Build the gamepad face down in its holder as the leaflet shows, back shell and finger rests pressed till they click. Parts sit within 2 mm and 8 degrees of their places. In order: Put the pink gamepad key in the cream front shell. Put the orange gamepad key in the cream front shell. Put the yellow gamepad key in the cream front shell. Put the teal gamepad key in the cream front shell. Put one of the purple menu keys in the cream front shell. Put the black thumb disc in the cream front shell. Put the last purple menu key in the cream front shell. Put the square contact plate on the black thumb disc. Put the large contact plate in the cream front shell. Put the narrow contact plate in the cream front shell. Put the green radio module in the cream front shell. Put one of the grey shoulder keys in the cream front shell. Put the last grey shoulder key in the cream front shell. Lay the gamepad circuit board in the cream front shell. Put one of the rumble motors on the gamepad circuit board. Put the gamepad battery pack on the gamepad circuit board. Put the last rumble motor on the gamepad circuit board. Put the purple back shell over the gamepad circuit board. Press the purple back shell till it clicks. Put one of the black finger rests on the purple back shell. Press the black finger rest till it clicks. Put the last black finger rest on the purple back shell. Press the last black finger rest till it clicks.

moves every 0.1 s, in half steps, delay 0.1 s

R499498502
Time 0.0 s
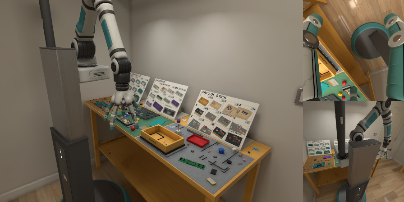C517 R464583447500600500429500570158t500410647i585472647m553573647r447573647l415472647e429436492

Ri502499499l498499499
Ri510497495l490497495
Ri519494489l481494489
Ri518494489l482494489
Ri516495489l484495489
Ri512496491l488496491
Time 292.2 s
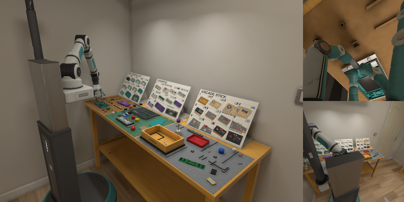C517 R359636700500600500569500428021t500481633i606465635m511515633r489515633l397466638e359495634

R571492430500502500500
R576494423
R578494419500502500500
R577496417
R577496417500502500500
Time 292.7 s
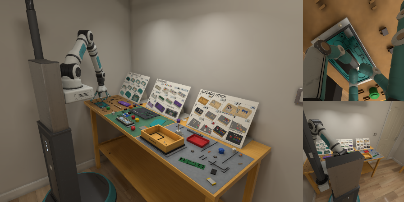C517 R378634682500600501568501427021t500481633i606465635m511515633r489515633l397466638e369486626

R576496414498502499500
R572496412498502499500
R570498412
R570498412500502500500
R569498409498504499500
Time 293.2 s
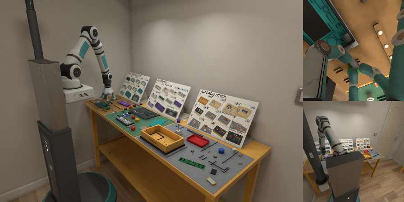C517 R399634659499600500567501426021t500481633i606465635m511515633r489515633l397466638e382480616

R568498411
R566498410501502498500
R565498408501502498500
R562498404498502499500
R562500404498502499500
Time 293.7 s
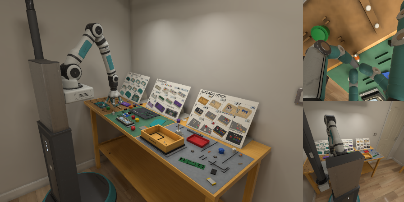C517 R417634634500600501565501424021t500481633i606465635m511515633r489515633l397466638e394477604

R562500404
R560500404498502499500
R558502405498504499500
R552502409
R547502415
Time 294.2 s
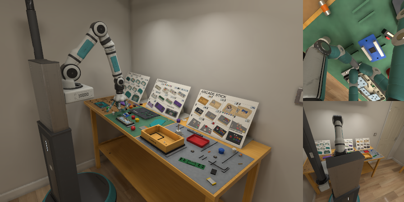C517 R434634609499600500563501422021t500481633i606465635m511515633r489515633l397466638e405476590

R539504430
R531506445
R517512468
R506518485
R501514496
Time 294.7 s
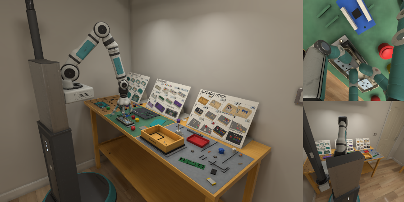C517 R443636592499600500563501422021t500481633i606465635m511515633r489515633l397466638e412477580

hold
hold
hold
hold
hold
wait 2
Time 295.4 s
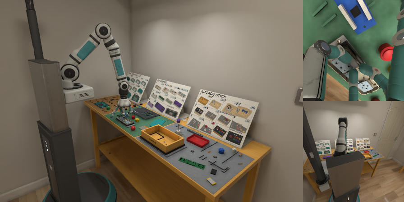C517 R444638591500600500563500422021t500481633i606465635m511515633r489515633l397466638e414479581

R496502499
R496506499
R498506499
R498504499
hold
R499500497
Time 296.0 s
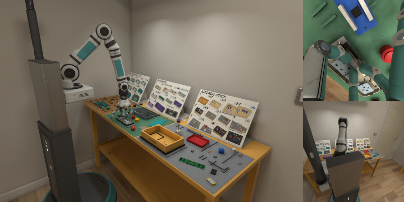C517 R443640592500600500563500422021t500481633i606465635m511515633r489515633l397466638e415480581

hold
R499500497
R498500499
R498500499
hold
R499500497
hold
hold
Rr502497498
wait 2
R498502499
Rt500502499m498499499r501498499l497499498
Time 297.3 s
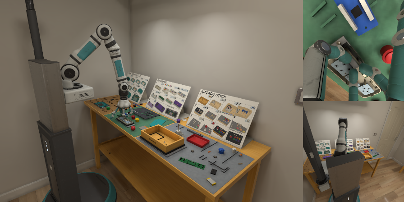C517 R443640591500600500563500422021t500481633i606465635m511515633r489515633l397466638e415480581

Rt500501500m499500500r500499500l499500499
Rt500499500m501500500r500501500l499500500
R499500497m501500500
Rt500498500m501501500r499501500l502500501
Rt500497500i501500499m502503500r498503500l499500500
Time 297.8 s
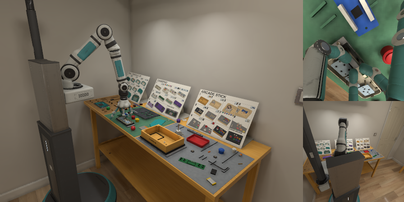C517 R443641592500600500563500422022t500481633i606465635m511515633r489515633l396466637e416481581

Rl497499498
Ri504499497l495498496
Ri505499496l495498496
R498494499i505499496r500500499l494498495
R498490499i503499497m500500499l493498494
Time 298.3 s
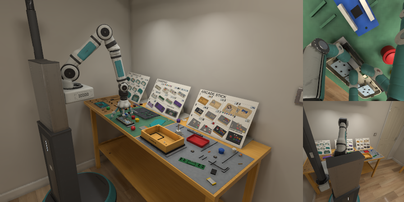C517 R443641591500600500563500422028t500478633i609464633m513518633r487518633l395466636e416481581

R499486497
R499482497l496499496
R498476499i503499497
R498474499
R501476498l497499497
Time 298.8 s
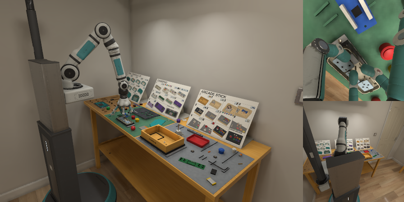C517 R443637591500600500563500422028t500478633i610464632m513518632r487518632l389464631e413478580

R501480498l497499498
R498488499
R498494499
hold
Rl499500499
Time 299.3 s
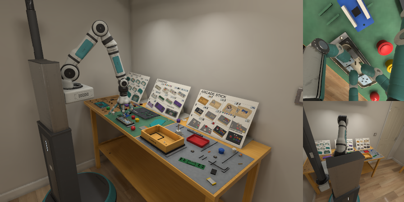C517 R443633592500600500563500422028t500478633i612464630m513518632r487518632l388464630e409475579

R498498499t500498499m501502500r499502500
R495492513502496501500
R490486530502490501500t500498500
R485484554501478503500
R478484575501468503500
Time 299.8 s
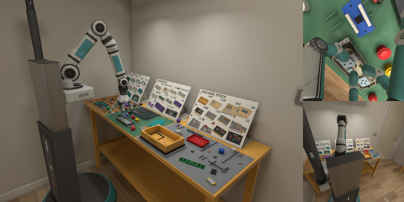C517 R442631596499600500567501426032t500476632i612464630m514519632r486519632l387464629e408474580

R475486594502456505500
R472488603504448506500
R472490601506442507500
R472492597506440507500
R474494591508438507500
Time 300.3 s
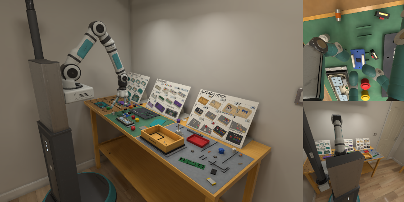C517 R435628623494600501593506464032t500476633i612464630m514520632r486520632l387464629e402475592

R476494587508438507500
R478494586510438508500
R477496584510440506500
R478496582510440506500
R479496580510440506500
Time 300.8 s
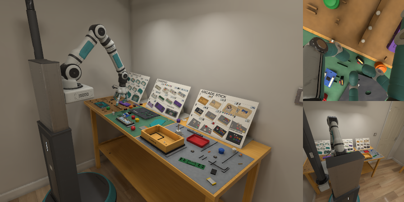C517 R428627647487599502597512522032t500476633i612464630m514520632r486520632l387464629e399479603

R479496580513440505500
R479496580515438506500
R478496582515440506500
R478496582515440506500
R477498584516440504500
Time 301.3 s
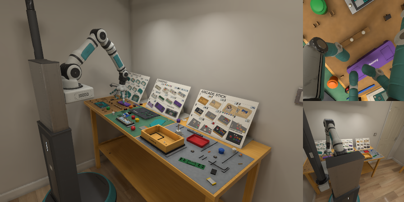C517 R422626670480598504568511573032t500476633i612464630m514520632r486520632l387464629e397486614

R476498587516440504500
R473498593517440505500
R474498597517442505500
R474498597517448505500
R475498594516454504500
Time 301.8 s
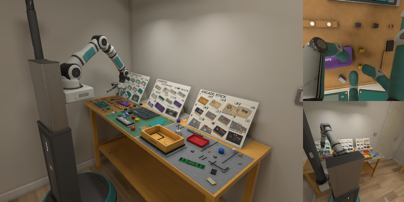C517 R415626696473596504518500598032t500476633i612464630m514520632r486520632l387464629e395497625

R479500580514464503500
R483502564512474503500
R486502546508482501500
R490502530504488500500
R497500514
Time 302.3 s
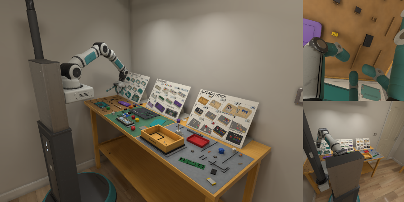C517 R410627715470595505490491599032t500476633i612464630m514520632r486520632l387464629e393510634

hold
hold
hold
hold
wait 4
R500510494
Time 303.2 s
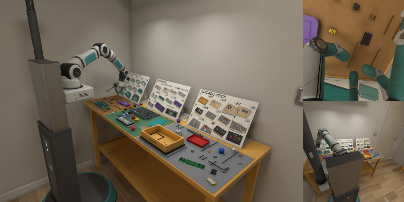C517 R409627717470595505489491599032t500476633i612464630m514520632r486520632l387464629e393512635

R500522494502500501500
R500528494
R501526496
R501520498
R499514497
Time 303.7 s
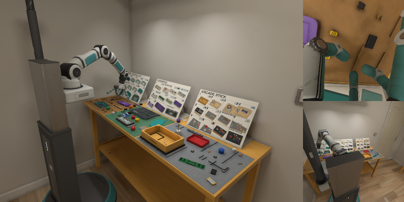C517 R410634716469595506489490599032t500476633i612464630m514520632r486520632l387464629e394515636

R499508497
R499504497
R499500493
R498498488
R499496487
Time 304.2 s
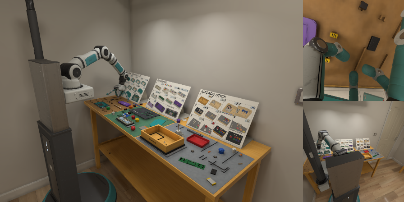C517 R409636715469595506489490599032t500476633i612464630m514520632r486520632l387464629e394516636

R499498487
R499498487
R499498487
R498496488
R498498488
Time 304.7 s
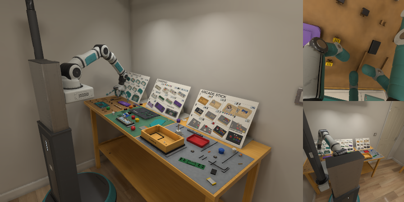C517 R409636713469595506489490599032t500476633i612464630m514520632r486520632l387464629e394514635

R499498487
R499498487
hold
hold
R500492500
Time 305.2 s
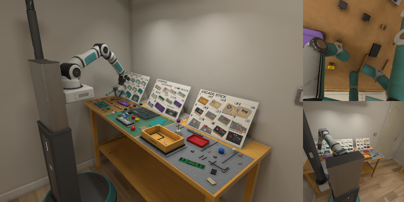C517 R408636710469595506489490599032t500476633i612464630m514520632r486520632l387464629e394512635

R499486502
R501478503
R502470501
R501464498
R499464497
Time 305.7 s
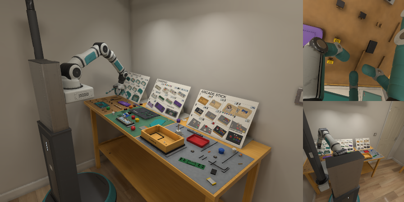C517 R409631712469595506489490599032t500476633i612464630m514520632r486520632l387464629e393510634

R499476497
hold
hold
R501498498
R503496497
R515492491499502497500
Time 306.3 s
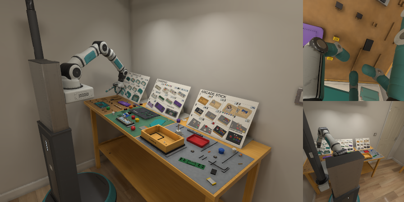C517 R409627711469595506489490599032t500476633i612464630m514520632r486520632l387464629e393507633

R530490484497506492500
R550492477493514484500
R565498472492520477500
R574506467491526475500
R576512466490526472500
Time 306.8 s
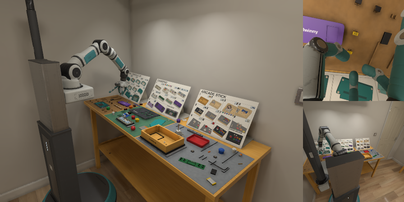C517 R421627706483598504500496600032t500476633i612464630m514520632r486520632l387464629e394505631

R568518471493522475500
R552522478497516481500
R535524484498508488500
R520522489498504495500
R507512494
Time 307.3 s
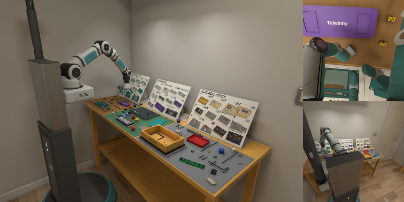C517 R436633701499600500515500599032t500476633i612464630m514520632r486520632l387464629e397506630

hold
R499498497
hold
hold
R499510497
R500520496
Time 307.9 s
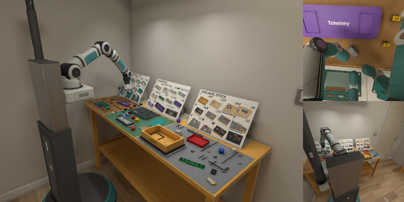C517 R437634700500600500516500599032t500476633i612464630m514520632r486520632l387464629e398508630

R501526496
R501526496
R500526496
R499520497
R499514497
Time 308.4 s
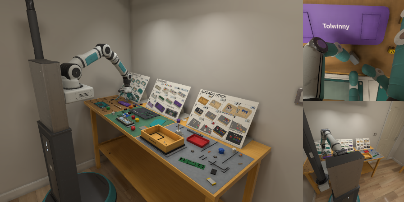C517 R437642700500600500516500599032t500476633i612464630m514520632r486520632l387464629e399512632

R499508497
R501504498
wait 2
Rt500502500i501500499m499499500r501499500
Rt500505500m497496500r503496500
Rt500505500
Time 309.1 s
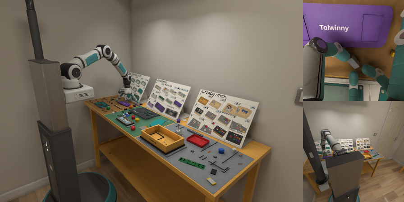C517 R437644700500600500516500599032t500476633i612464630m514520632r486519632l387464629e399514633

Rt500505500i502499498m497496500r503496500
Rt500505500m497496500r503496500
Rt500505500m497496500r503496500
Rt500501499m500499499r500499499
Rt500501497i499500501m499498497r501498497l503501503
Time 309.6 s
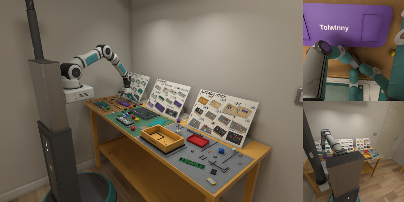C517 R437644700500600500516500599021t500482634i612464630m511516634r489515634l387464629e399514633

Ri497501503l504501504
R501494498t500502498i496501503l505502505
R499490497t500502499i496501503l506502505
R499484497
R499480497i495502504
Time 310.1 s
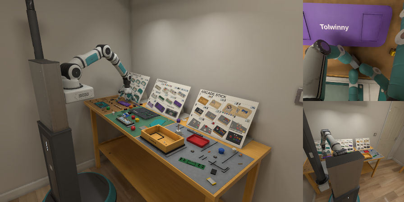C517 R437643700500600500516500599021t500481632i608465634m511515632r489515632l392465634e399514633

R501478496i495502504m498499499l503501502
R500478496l503501502
R499476497
R501478498
hold
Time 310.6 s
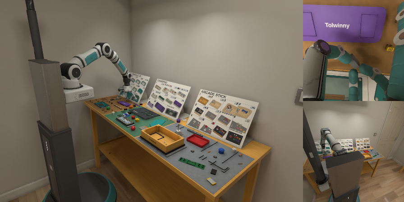C517 R437638700500600500516500599021t500481633i603467638m511516632r489515632l397467637e398510631

hold
R499498497
R499496497
R500496496
R504492480500498500500
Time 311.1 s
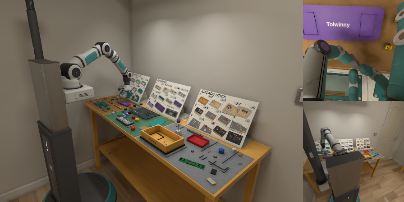C517 R437636700500600500516500599021t500481633i602467638m511516632r489515632l398467637e398509631

R507488462500494500500
R510486437500492500500
R513488415500490500500
R515490398500486500500
R516490390500482500500
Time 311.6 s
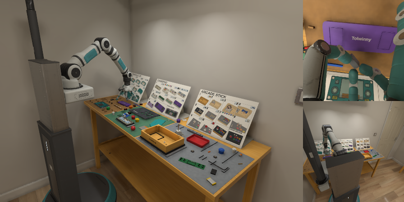C517 R439634685500600500509500600021t500481633i602467638m511516632r489515632l398467638e400501625

R520492387500480500500
R520492387500480500500m499498499r502499499l501500501
R518494386498478499500
R518494386498476499500
R517494388498476499500
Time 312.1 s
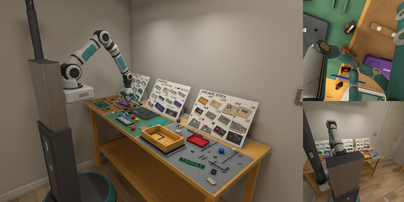C517 R444633654500600500489500599021t500481633i602467638m511516632r489515632l398467638e404488611

R519494389498476499500
R520496387498476499500
R518496386498476499500
R518498386500476500500
R518498386500476500500
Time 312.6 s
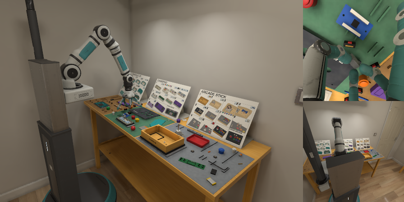C517 R449632627500600500468500595021t500481633i602467638m511516632r489515632l398467638e408481597

R518498386498476499500
R519500389498476499500
R517502388498480499500
R516502390498482499500
R517504399498484499500
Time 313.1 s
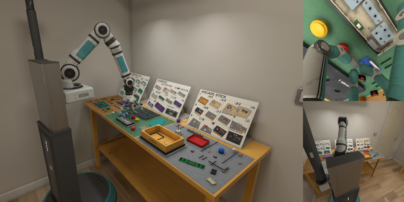C517 R455632593500600500447500585021t500481633i602467638m511516632r489515632l398467638e412478580

R513508408498486499500
R510510426498490499500
R507514445498494499500
R504520469
R501522487
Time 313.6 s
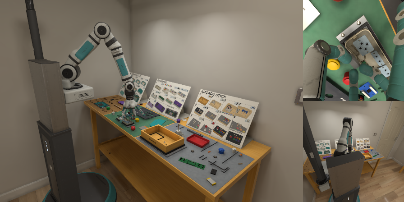C517 R458635573501600500439501579021t500481633i602467638m511515632r489515632l398467638e417479568

R501514498
hold
R498498499
hold
hold
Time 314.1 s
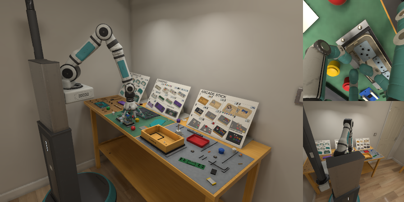C517 R458638572501600499439501579021t500481633i602467638m511516632r489515632l398467638e419481568

hold
hold
R497500501
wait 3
R498502499
R498506499
R498506499
